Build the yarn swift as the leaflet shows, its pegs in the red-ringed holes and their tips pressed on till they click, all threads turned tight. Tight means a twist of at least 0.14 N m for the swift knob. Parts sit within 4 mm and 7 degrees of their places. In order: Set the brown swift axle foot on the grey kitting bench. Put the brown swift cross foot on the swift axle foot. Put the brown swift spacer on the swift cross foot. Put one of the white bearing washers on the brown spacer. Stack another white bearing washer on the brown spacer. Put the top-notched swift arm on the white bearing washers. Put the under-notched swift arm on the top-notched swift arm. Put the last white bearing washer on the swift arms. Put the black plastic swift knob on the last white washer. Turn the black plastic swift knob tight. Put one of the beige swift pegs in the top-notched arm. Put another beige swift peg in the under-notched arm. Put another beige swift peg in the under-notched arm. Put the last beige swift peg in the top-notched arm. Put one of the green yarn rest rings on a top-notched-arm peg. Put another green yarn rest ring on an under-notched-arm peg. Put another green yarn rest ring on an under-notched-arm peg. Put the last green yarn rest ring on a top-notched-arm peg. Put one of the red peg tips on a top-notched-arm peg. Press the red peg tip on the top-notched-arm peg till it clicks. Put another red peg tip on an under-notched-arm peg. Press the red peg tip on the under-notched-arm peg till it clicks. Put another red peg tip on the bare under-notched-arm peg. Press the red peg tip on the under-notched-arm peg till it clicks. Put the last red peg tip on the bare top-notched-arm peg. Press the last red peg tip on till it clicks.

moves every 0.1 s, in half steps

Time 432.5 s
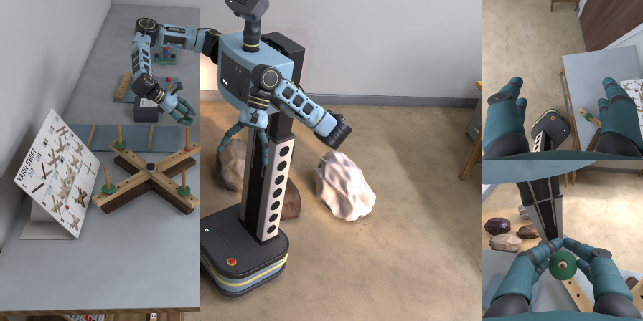C538 R467736622574564518524500403000t519495630i519507631m481530631r481471631e417681686 L517689504480588456402484513112t519566631i519434631m481434631r481566631e586688540

hold
hold
R501500506
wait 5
Rt500502499
hold
hold
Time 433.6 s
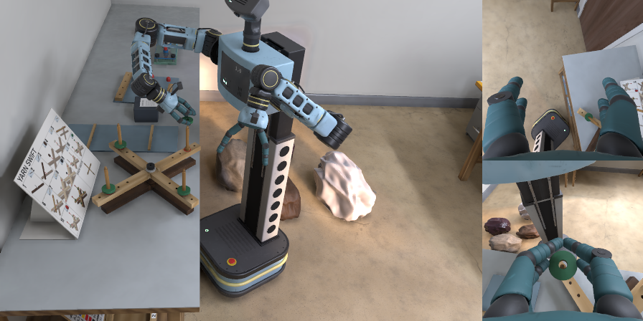C538 R467736622574564518524500403000t519494630i519507631m481530631r481471631e417681686 L517689504480588456402484513112t519566631i519434631m481434631r481566631e586688540

R501510504
R503520505
R504526503
R502526502
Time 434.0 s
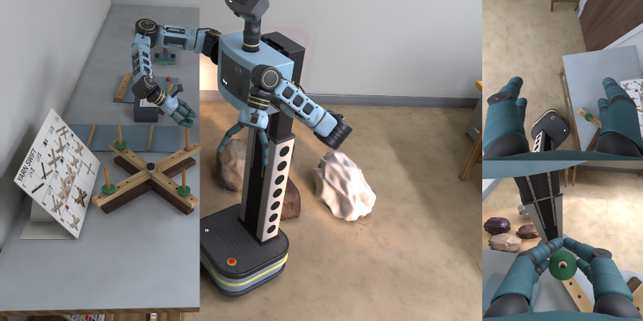C538 R467739622574564518524500403000t519494630i519507631m481530631r481471631e417683686 L517689504480588456402484513112t519566631i519434631m481434631r481566631e586688540

R502524502500502502500
R502524502
R501524504
R499522504500500500500
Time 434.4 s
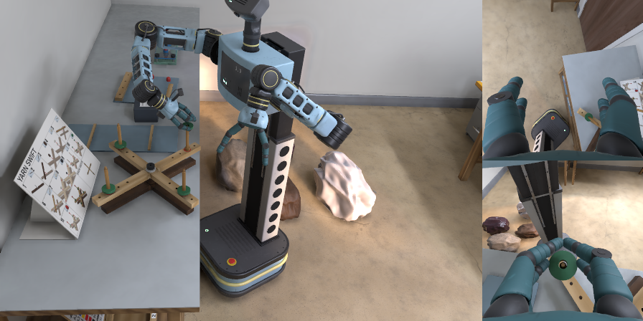C538 R467743622574565518523500403000t519494630i519507631m481530631r481471631e417684685 L517689504480588456402484513112t519566631i519434631m481434631r481566631e586688540

R499522504
R500524502
R502534502
R502544502
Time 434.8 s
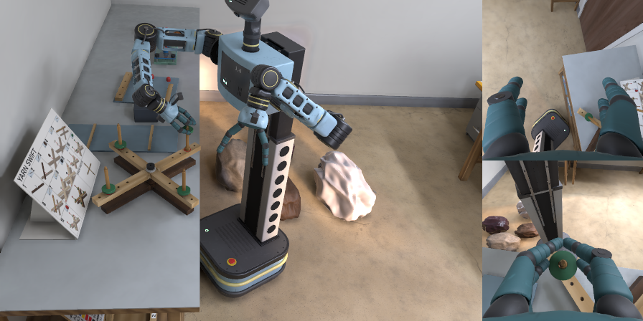C538 R467748622574564518523500403000t519494630i519507631m481530631r481471631e417686684 L517689504480588456402484513112t519566631i519434631m481434631r481566631e586688540

R501554504
R499562504
R499566504
R502566502
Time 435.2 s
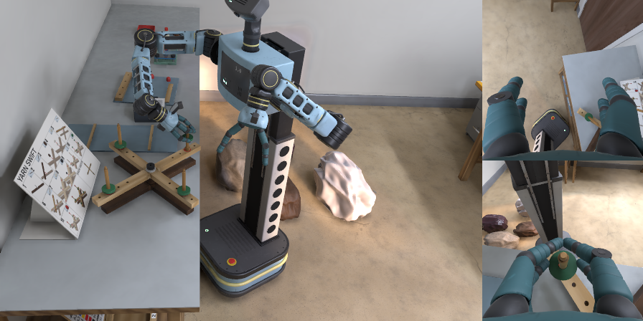C538 R467758622574564518524500403000t519494630i519507631m481530631r481471631e417691682 L517689504480588456402484513112t519566631i519434631m481434631r481566631e586688540

R502562502
R502556502
R499540504
hold
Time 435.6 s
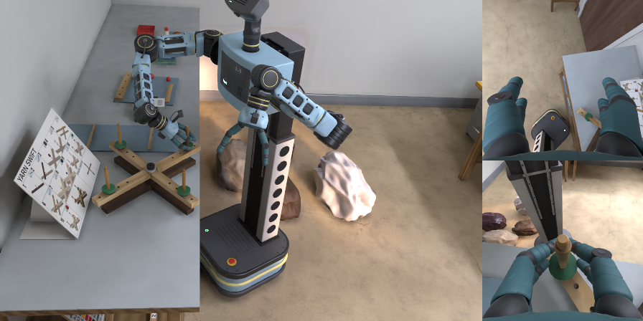C538 R467767622574564518524500403000t519494630i519507631m481530631r481471631e417696680 L517689504480588456402484513112t519566631i519434631m481434631r481566631e586688540

hold
Ri500497498
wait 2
Rt500501500i500498499
Rt500493502i500505501m500498500r500502500
Rt500478502i500520502m500503500r500497500
